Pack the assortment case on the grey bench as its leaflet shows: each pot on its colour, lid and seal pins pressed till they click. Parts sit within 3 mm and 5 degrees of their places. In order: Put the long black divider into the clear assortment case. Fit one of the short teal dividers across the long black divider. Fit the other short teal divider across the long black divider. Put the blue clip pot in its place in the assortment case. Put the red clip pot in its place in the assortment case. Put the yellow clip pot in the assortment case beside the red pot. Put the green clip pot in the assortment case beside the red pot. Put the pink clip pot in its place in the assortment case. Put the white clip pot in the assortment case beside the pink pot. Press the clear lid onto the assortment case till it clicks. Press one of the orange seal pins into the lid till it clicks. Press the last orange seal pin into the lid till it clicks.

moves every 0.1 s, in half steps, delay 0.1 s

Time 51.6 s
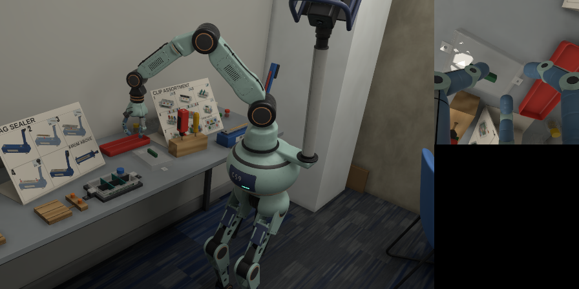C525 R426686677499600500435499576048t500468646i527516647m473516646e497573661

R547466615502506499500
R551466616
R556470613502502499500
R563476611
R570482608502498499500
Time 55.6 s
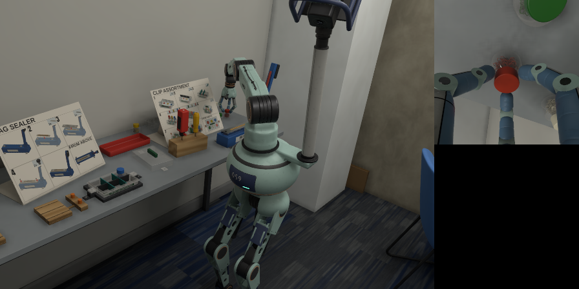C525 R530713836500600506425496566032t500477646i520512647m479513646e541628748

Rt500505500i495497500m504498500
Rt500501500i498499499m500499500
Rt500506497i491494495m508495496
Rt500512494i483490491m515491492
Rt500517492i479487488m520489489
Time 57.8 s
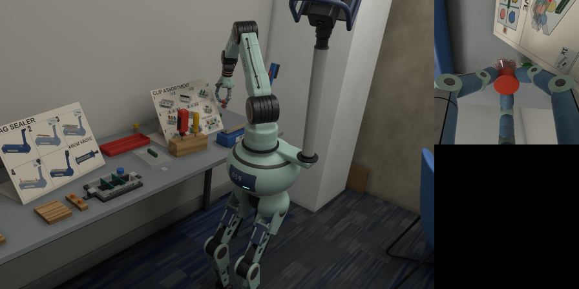C525 R519684792500600508458492590025t500480646i517510646m482511646e534574715

R416474409498524501500
R409480411497524503500
R406486413497522503500
R405488410498518501500
R407492411498516501500
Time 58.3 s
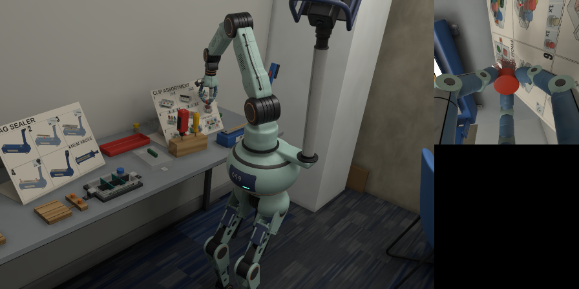C525 R495678767500600508477492597025t500480646i517510646m482511646e525566697

R407494409498514501500
R409496411498512501500
R409500409498510501500
R410504407500506502500
R410506407500504502500
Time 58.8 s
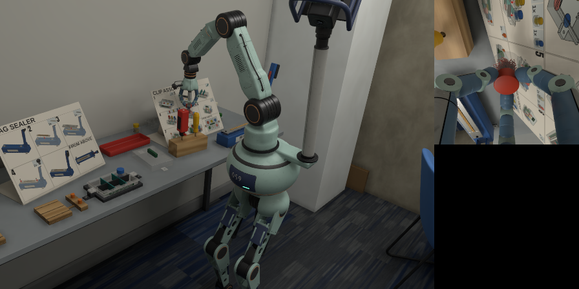C525 R471678741500600508488492599025t500480646i517510646m482511646e516565683

R414508408
R415510404
R418512401498496501500
R421514398498494501500
R423514396498492500500m518489490
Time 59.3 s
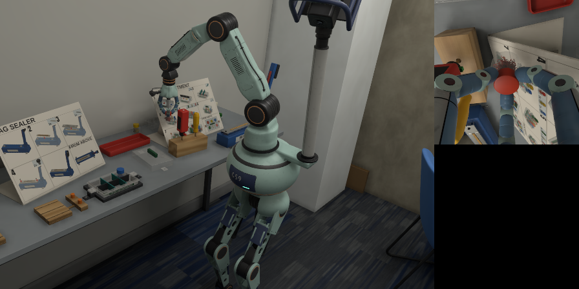C525 R449681715500600507487493599025t500480646i517510646m482511646e507567673

R425516395500488500500
R430516394500484502500
R434516393498482501500
R437518389498480500500
R439520388498478500500
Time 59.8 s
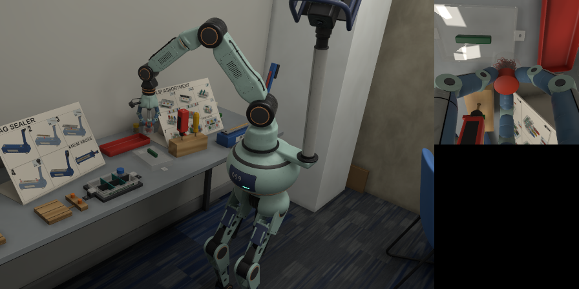C525 R430685686499600507473493596025t500480646i517510646m482511646e498572661

R442520386498476500500
R444520387500476500500
R444518385500476500500
R446518385498476500500
R448518386498476500500
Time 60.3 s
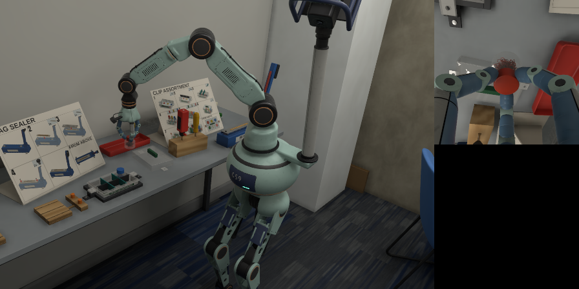C525 R415690654499600507452493587025t500480646i517510646m482511646e489582648

R451516385498476500500
R453514383498474500500
R453514383500474500500
R454516385500476500500
R457516390499476498500
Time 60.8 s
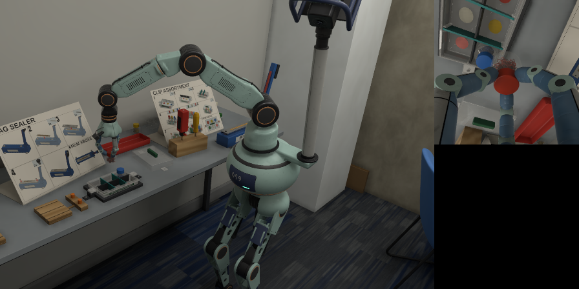C525 R402694622499600508433494574025t500480646i517510646m482511646e481597634

R466514413498480500500
R477514436498486500500
R488516466
R495522488500498502500t500511495i488490493m512492494
R496514499500498502500
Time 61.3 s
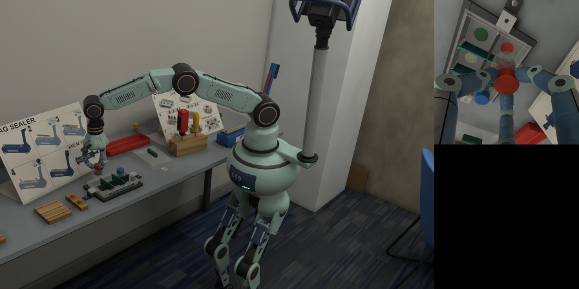C525 R397699607499600507425495566025t500480646i517510646m482511646e476610627

hold
R500500500
hold
R500502500
R500508502496502499500
R500518502494502499500
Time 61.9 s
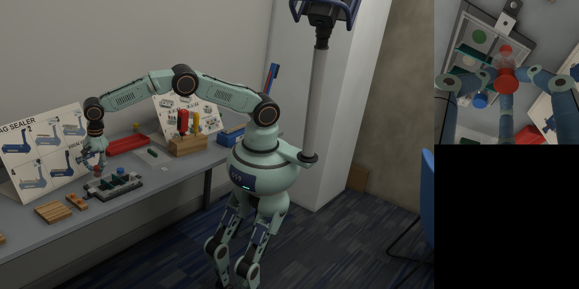C525 R396700607499600506425496566025t500479646i517510646m481511646e476611628

R500532502494500499500
R500542500
R500540500500500500500
R500534500
R500526500
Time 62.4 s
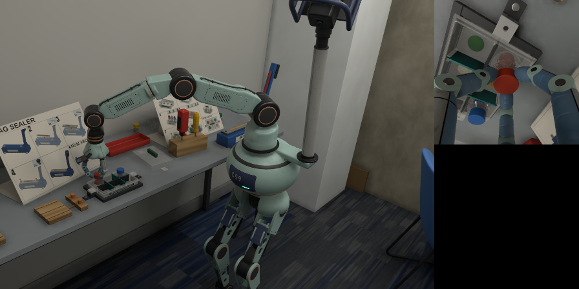C525 R396710608500600504425498566025t500479646i517510646m481511646e474616628

R500520500
R500512500
hold
Rt500514494i485489492m514491493
Rt500515493i483488490m515490492
Rt500512495i487490493m513492494
R500504500t500504498i495497498m504497498
Rt500499500i501501500m499501500
R500502500t500497500i503502500m497502500
R500496500t500495500i504502500m496502500
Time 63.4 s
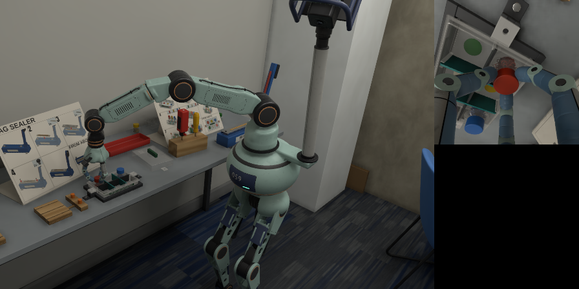C525 R396712608500600504425497566028t500478646i518511647m480511646e473617628

R500478500t500489500i510506500m491505500
R500458502t500492500i508505500m494504501
R502458515
R503468536i502501500
R507482570
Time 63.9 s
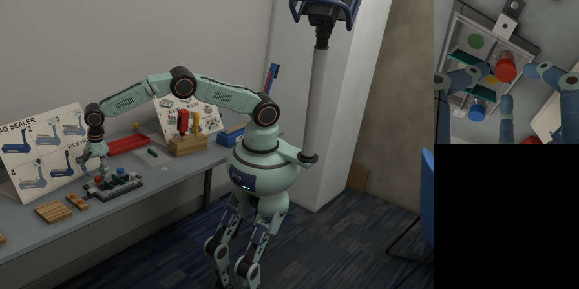C525 R397705610500600504425497566048t500468646i527516647m473516647e475610630

R510494599498502500500
R512500618
R514502627
R513500629
R513500631
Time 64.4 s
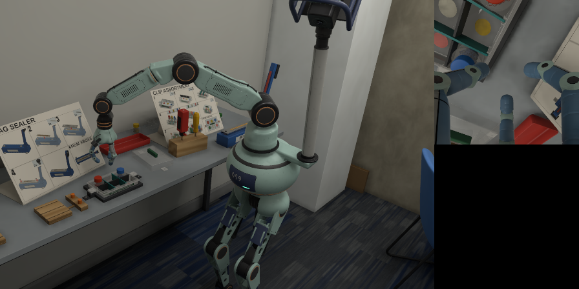C525 R399704639500600502425498567048t500468646i528516647m473516647e476600645

R514500631500500500500
R513498629
R513498629
R513500629
R513500629500500500500
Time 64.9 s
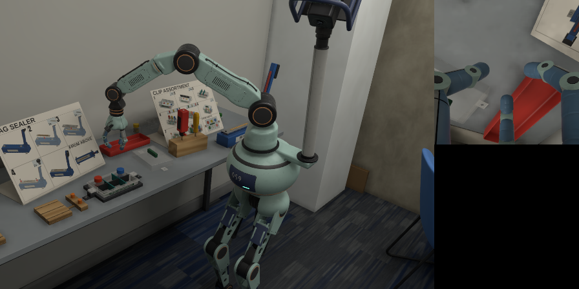C525 R403704675499600502425499567048t500468646i528516647m473516647e477597663

R513498631
R513498631
R513500629
R513500629500500500500
R513502629
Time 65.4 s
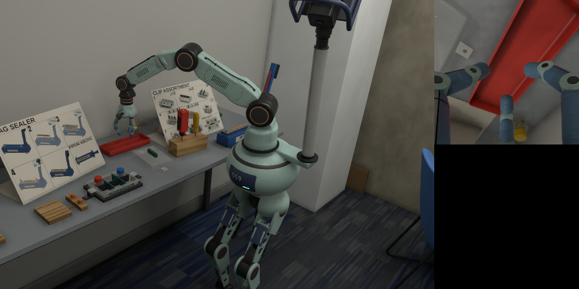C525 R406703710500600501425499567048t500468646i528516647m473516647e478602682

R513506631500500500500
R512508625
R510512608500500500500
R508514584
R505516555
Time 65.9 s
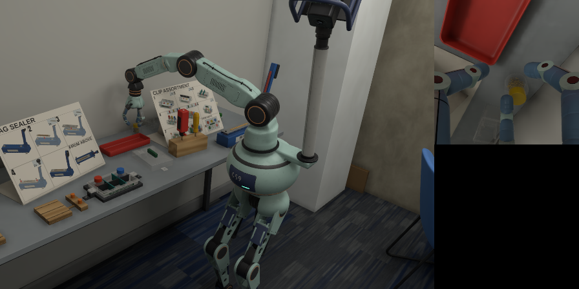C525 R409705743500600500425500566048t500468646i528516647m473516647e479617700

R503516528
R500512508
R500504502
hold
hold
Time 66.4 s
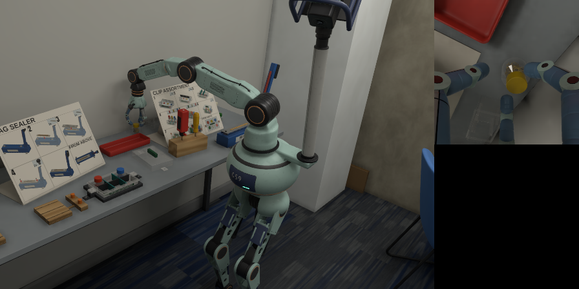C525 R410708748500600500425500566048t500468646i528516647m473516647e479620702

R496502509505500505500
R489504518510498511500
R491510520512498511500
R491516518510500511500
R493520513
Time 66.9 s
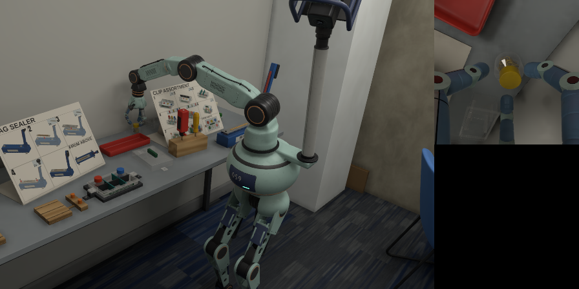C525 R408710752493600507425491565048t500468646i528516647m473516647e480618702

R497522505501500502500
R500514500
hold
hold
hold
